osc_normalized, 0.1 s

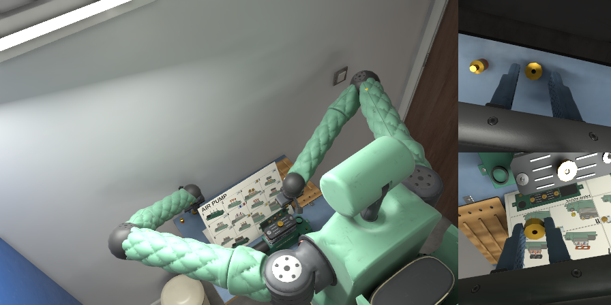R 477 -61 219, 21 0 -98, 1 100 0, 25. L 808 259 51, 27 0 -96, 0 -100 0, 38. Base. Camera -205 496 1636, 58 -28 -76, -53 -84 -10

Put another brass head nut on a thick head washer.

[-0.047, -0.012, -0.059, 0.000, 0.000, 0.000, 0.63, 0.000, 0.000, 0.000, 0.000, 0.000, 0.000, 0.31, 0.000, 0.000, 0.000]
